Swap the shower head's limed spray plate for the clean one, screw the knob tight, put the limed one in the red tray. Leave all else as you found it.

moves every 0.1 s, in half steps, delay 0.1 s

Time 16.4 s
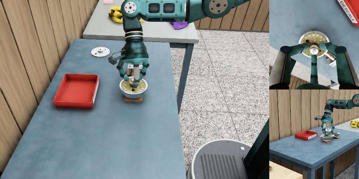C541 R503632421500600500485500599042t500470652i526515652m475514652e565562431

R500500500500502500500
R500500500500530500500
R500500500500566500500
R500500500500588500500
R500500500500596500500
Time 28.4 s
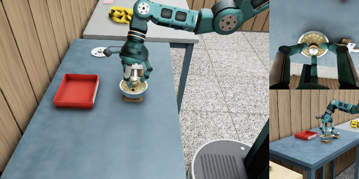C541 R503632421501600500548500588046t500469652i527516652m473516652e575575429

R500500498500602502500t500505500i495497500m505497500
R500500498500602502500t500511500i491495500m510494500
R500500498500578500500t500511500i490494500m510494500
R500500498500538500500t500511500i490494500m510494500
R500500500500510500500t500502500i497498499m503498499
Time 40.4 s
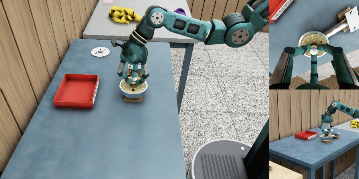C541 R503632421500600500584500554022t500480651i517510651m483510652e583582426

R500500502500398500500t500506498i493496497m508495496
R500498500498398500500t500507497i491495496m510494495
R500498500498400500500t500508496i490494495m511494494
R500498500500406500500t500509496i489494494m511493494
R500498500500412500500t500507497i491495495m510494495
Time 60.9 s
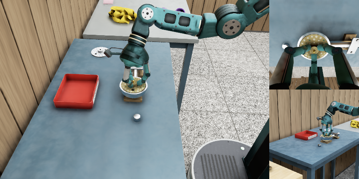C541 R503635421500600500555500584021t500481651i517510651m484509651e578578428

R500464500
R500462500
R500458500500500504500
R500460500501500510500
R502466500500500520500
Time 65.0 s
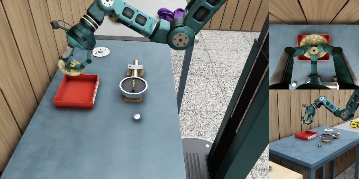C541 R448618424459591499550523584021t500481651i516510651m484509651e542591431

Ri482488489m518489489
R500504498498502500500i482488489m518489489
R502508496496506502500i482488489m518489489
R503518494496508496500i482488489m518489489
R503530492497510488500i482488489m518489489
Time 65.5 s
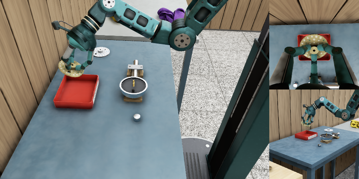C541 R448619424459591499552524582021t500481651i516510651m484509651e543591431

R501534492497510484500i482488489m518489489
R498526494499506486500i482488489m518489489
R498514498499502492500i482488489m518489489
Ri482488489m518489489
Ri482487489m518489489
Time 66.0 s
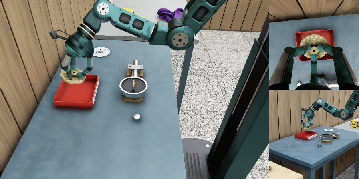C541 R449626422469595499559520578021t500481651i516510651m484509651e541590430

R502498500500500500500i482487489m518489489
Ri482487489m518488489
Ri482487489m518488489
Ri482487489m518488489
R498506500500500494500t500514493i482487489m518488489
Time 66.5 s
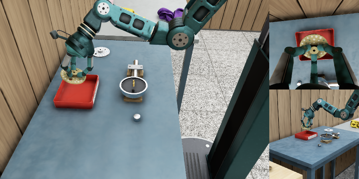C541 R449626422469595499559520578021t500481651i516510651m484509651e541590430

R498514500501500486500i482487489m518488489
R498522500500500478500i482487489m518488489
R496530500500500472500i482487489m518488489
R494538500501500470500i482487489m518488489
R496546500501500470500i482487489m518488489
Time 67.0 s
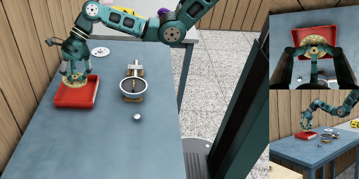C541 R449632422487599499562509578021t500481651i516510651m484509651e533586431

R500552500500500478500i482487489m518488489
R500556500i482487489m518488489
R502550498i482487489m518488489
R502532498t500513494i483488490m517489490
R500516500500500500500t500506497i492494496m508494496
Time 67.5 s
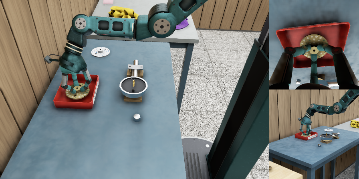C541 R449646422500600500562500578021t500481651i516510651m484509651e525579431

R500508502t500499500i500500501m500500501
R498502500i501500500m499500500
Rt500499500i501501500m499501500
Rt500498499i502501499m498501499
Rt500497500i503502500m497502500
Rt500491500i509505500m491505500
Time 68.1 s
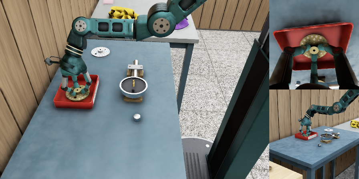C541 R449647422500600500562500578026t500478651i519511652m482510652e524579431

Rt500492501
Ri508505501m492505501
Rt500497501i506503501
R500496500m498501501
R500482502t500499500i503502501
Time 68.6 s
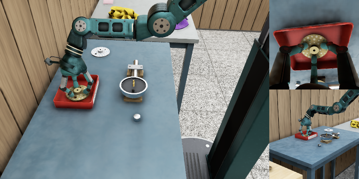C541 R449647422500600500562500578045t500470652i527516652m473515652e524579431

R500460502i500500501
R500430504500502502500i498499500
R503418516501504508500t500502500i496498500m502499500
R509430537503510518500t500504499i495497498m506497498
R515448555504514526500t500501500i498499499m502499499
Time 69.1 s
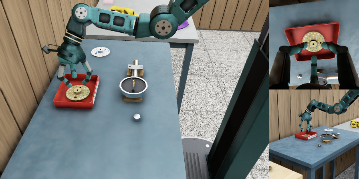C541 R449632425495600500564503577045t500470652i527516653m473516653e530583432

R517460561502516530500i499499500m501500500
R515468565503516532500t500499501
R516472571503518532500
R516474577502520530500
R517478587502522526500
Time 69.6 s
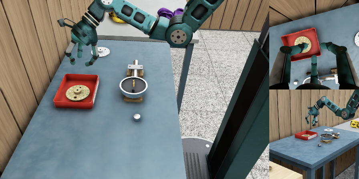C541 R453621443468594506572521566042t500470653i526515653m475515653e546592436

R520484595500524518500
R520490599499524512500
R518500599498526504500
R516510599498526498500
R516518599498524494500
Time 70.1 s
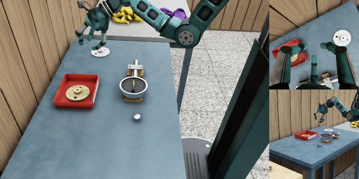C541 R457618466458590513581531550042t500470653i526515653m475515653e552594441

R516526597495524492500
R516530593493524491500
R515532589493522489500
R515532579495520488500
R511524557497514490500
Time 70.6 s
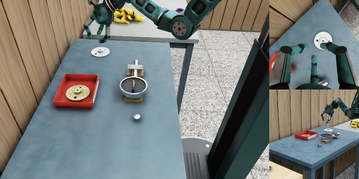C541 R462626492468594516592526529042t500470653i526515653m475515653e548590450

R507514532500508494500
R503506512
hold
R500500498500500500500
hold
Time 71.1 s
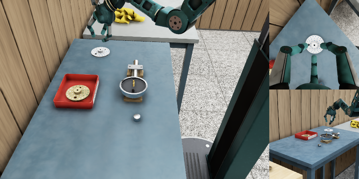C541 R464629501474595516595522522042t500470653i526515653m475515653e546588454

hold
R496512500495498492500
R494524500491496483500
R492534503486496475500
R492542503484496471500
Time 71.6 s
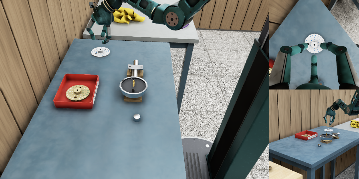C541 R463634501485598510596513523042t500470653i526515653m475515653e540583459

R492550501484494475500
R494552500486496481500
R498546498493498489500
R502534498t500503500i498499500m502499500
R504522498500500498500t500508500i493496500m507496500
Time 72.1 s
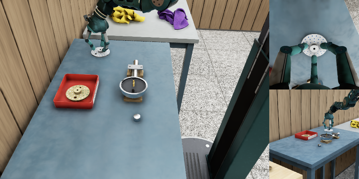C541 R462647501500600500597500526041t500471653i525515653m475515653e529570466

R502510500t500513500i489494500m511494500
Rt500511500i489494500m510494500
Rt500505498i494497498m506497498
Rt500509495i488493493m512493493
Rt500515492i481489488m519489488
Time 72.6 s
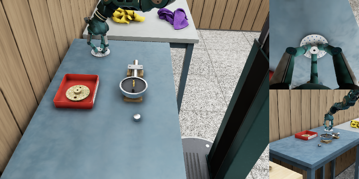C541 R462648501501600500597500525023t500480653i518510653m483510653e528569467

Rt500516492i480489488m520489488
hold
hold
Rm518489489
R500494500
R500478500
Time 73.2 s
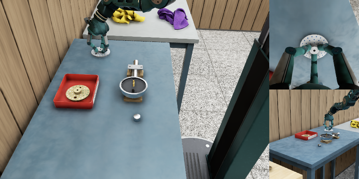C541 R462648501501600500597499525021t500482652i517510652m484509652e529569467

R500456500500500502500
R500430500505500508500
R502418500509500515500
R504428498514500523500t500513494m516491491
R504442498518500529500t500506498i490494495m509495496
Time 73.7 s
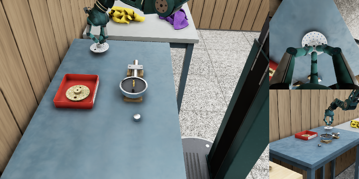C541 R462632501492600505596507526000t500492647i507504647m494503646e537580461

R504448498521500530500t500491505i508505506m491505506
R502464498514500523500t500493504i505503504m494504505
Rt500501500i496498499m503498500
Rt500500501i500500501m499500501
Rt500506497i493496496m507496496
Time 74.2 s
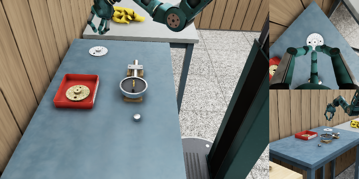C541 R462623501474595517594521527008t500486651i510506650m490506650e544586456

R498504500t500501499i497498498m503498498
R498512500498500496500t500494500i505503500m495503500
R496520502495500492500t500484503i515509503m485509503
R494524504495500490500t500482503i518510504m482510504
R492526505493500493500
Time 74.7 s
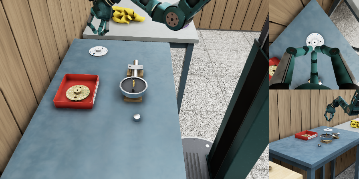C541 R462625501477596515594519527012t500483651i511507650m488507650e543585457

R492526505493502493500
R494524504495502492500
R496520502495500492500
R498514500498500494500
R498506500
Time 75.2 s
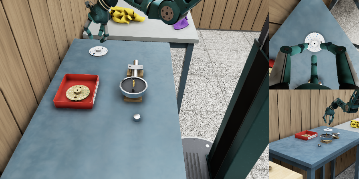C541 R460632502484598509596513525041t500471652i525514653m475514653e538581460

hold
hold
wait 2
R504500500 B501500500
R508500499 B503500500
R514500499 B507500500
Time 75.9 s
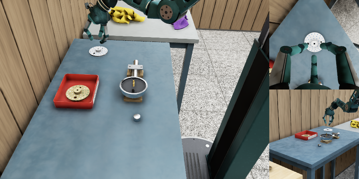C541 R461633502485598509596512525041t500471652i525514653m475515653e538581460

R518500499 B510500500
R520502498 B512500500
R522502498 B513500500
R524500498 B513500500
R526500498 B512500500
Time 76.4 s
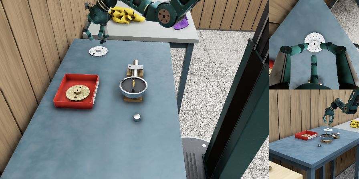C541 R460633502485598510596512525041t500471652i525514653m475515653e536584459

R520500500 B510500500
R514500499 B507500500
R508500499 B504500500
hold
R502498500
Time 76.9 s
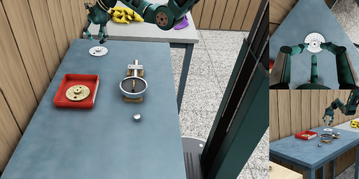C541 R460633502485598509596512525041t500471652i525514653m475515653e535586458

hold
hold
hold
R498510500498496494500
R496520502495490488500
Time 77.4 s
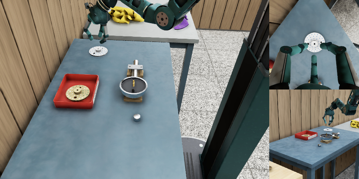C541 R460633502486599509596511525041t500471652i525514653m475515653e535586458

R494526504491486485500
R496534504489482483500
R496544502491486485500
R498548500495490490500
R500538498
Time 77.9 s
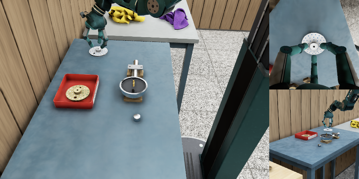C541 R459644503500600500593500538041t500471652i525514653m475515653e525576466

R502524500t500503500i497498500m503498500
R500512500500500500500t500508500i492496500m508496500
R500506500t500512500i489494500m511494500
Rt500505500i497498499m503498499
Rt500506497i492495496m508495496
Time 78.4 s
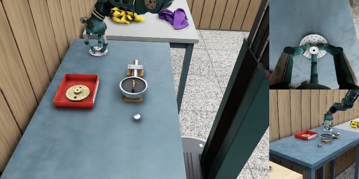C541 R459648503500600500592500538024t500479653i518510653m482510653e524574468

Rt500511494i485491491m515491491
Rt500518491i478487487m523487487
hold
Rm520488488
hold
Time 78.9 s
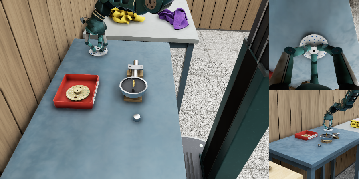C541 R459648503500600500592500538021t500481651i516509651m484509651e524574467

hold
R500484500
R500464500
R502438498502500506500
R502420498507500511500
R502424500514500519500
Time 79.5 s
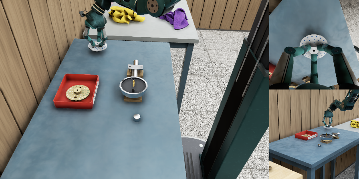C541 R459638502497600502592502538021t500481651i516509651m484509651e526577466

R504438498518500525500
R504446498520500528500
R504448498521500530500
R504456498516500527500
R502466500514500519500
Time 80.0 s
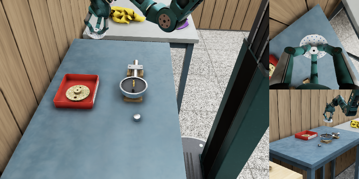C541 R459621502473594519590518540020t500481651i516509651m484509651e537588457

R500480500507500511500
R498494500502500504500
hold
hold
B499500501
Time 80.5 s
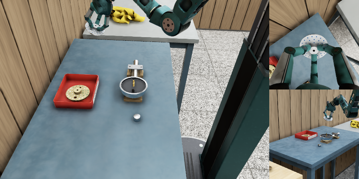C541 R459618503466591523588522541020t500481651i516509651m484509651e541590454

Ri481488488m519488488 B493500505
Ri481487488m519488488 B481500512
Ri481487488m519488488 B468499521
R510494497i481487488m519488488 B456499529
Ri481487488m519488488 B447498534
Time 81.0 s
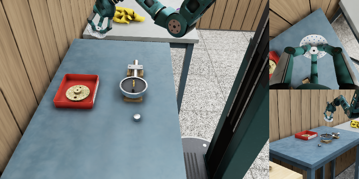C541 R465619496466592521586522545021t500481651i516509651m484509651e547590452

R508496498i481487488m519488488 B441498537
R502498498i481487488m519488488 B438498539
Ri481487488m519488488 B439498539
Ri481487488m519487488 B442498538
Ri481487488m519487488 B449498533
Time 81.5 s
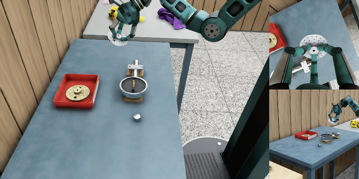C541 R489618477462591516579522557021t500481651i516509651m484509651e576590445

Ri481487488m519487488 B458499526
R496502501i481487488m519487488 B470499518
R493504503i481487488m519487488 B483500510
Rt500517491i481487488m519487488
Ri481487488m519487488
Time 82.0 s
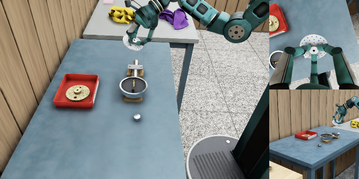C541 R504617469461591513574523563020t500481651i516509651m484509651e594590444

Ri481487488m519487488
Ri481487489m519487489
Ri481487489m519487489
Ri481487489m519487489
Ri481487488m519487488
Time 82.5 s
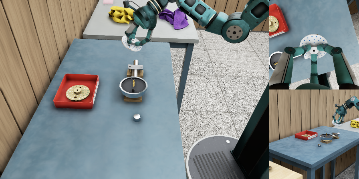C541 R503618469461591513575522563021t500481651i516509652m484509652e594590444

Ri481486488m519487488
Ri481486488m519487488
Ri481486488m519487488
R501498492500498500500i481486488m519487488
R502498478500496500500i481486488m519487488
